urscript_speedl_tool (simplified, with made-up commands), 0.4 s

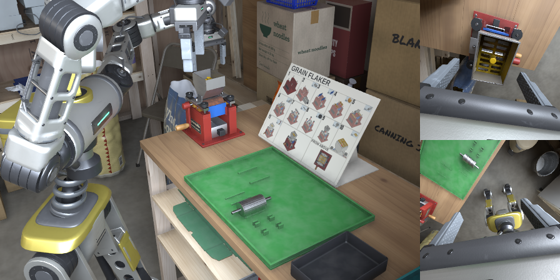R -50 311 968, 0 100 0, -18 0 -98, 110. L -31 538 1586, 0 100 0, -87 0 -50, 110. Base. Camera 817, -2 48 88, 100 5 0

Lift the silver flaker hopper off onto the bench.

right: speedl(in_tool([0.000, 0.000, 0.000, 0.00, 0.00, 0.00]), a=5)
right: rq_move(0)
left: speedl(in_tool([0.003, 0.008, 0.023, -0.01, 0.00, 0.00]), a=5)
left: rq_move(0)
set_base([0.000, 0.000, 0.000])
